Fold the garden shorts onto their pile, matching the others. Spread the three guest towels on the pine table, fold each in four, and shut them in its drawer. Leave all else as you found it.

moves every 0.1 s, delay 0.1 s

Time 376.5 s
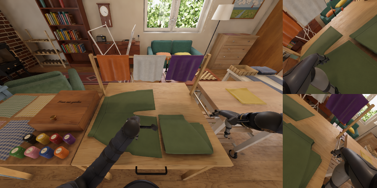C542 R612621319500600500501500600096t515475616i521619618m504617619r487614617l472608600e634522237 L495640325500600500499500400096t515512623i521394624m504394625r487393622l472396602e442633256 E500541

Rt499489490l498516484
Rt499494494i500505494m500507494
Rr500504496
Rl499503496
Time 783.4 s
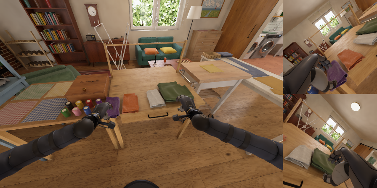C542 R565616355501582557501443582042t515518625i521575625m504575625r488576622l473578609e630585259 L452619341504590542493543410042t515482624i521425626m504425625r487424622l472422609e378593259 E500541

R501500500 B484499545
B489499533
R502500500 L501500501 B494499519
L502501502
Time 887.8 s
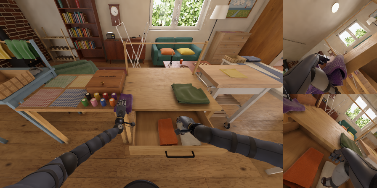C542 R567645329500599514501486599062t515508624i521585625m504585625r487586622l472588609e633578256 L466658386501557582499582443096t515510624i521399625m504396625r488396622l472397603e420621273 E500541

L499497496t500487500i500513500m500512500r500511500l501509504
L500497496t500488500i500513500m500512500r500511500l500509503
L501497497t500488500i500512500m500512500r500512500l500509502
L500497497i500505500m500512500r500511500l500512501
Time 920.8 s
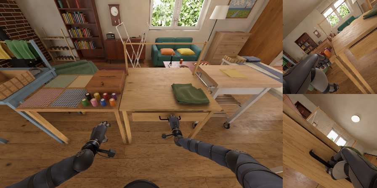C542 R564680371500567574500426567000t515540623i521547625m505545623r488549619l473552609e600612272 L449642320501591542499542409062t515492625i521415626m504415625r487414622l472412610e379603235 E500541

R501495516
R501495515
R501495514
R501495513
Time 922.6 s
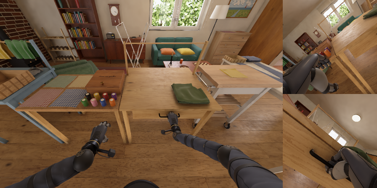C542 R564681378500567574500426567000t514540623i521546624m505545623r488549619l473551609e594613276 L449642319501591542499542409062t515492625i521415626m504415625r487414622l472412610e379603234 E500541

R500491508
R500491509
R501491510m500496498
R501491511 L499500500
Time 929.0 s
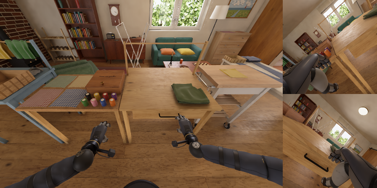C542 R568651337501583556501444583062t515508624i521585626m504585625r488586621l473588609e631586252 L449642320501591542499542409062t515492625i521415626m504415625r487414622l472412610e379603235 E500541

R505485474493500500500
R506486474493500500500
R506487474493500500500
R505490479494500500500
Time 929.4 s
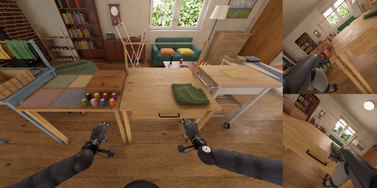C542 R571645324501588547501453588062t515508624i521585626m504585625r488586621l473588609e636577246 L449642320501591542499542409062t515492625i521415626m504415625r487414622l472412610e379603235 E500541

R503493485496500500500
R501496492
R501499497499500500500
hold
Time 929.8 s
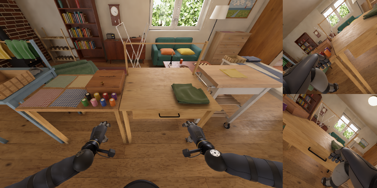C542 R572642319501590543501457590062t515508624i521585626m504585625r488586621l473588609e637573244 L449642320501591542499542409062t515492625i521415626m504415625r487414622l472412610e379603235 E500541

hold
hold
R499500501
hold
R500500500
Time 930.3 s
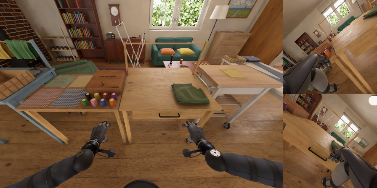C542 R572642319501591542501458591062t515508624i521585626m504585625r488586621l473588609e637574244 L449642320501591542499542409062t515492625i521415626m504415625r487414622l472412610e379603235 E500541

hold
hold
hold
hold
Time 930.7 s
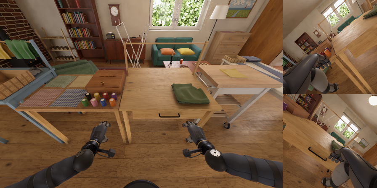C542 R572642319501591542501458591062t515508624i521585626m504585625r488586621l473588609e637573244 L449642320501591542499542409062t515492625i521415626m504415625r487414622l472412610e379603235 E500541

hold
hold
hold
hold
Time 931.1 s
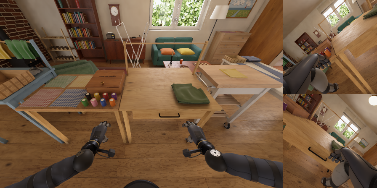C542 R572642319501591542501458591062t515508624i521585626m504585625r488586621l473588609e637573244 L449642320501591542499542409062t515492625i521415626m504415625r487414622l472412610e379603235 E500541

done
